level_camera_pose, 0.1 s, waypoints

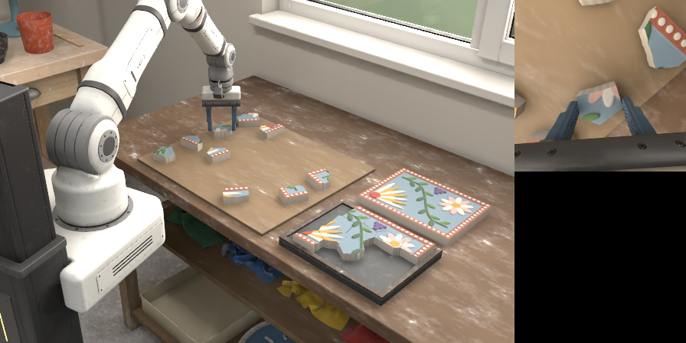R -101 837 1698, -1 100 0, -100 -1 -4, 59. Base. Camera 873, 0 51 86, 100 -1 0
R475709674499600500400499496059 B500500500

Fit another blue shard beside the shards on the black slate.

R475709675500600500400500496047
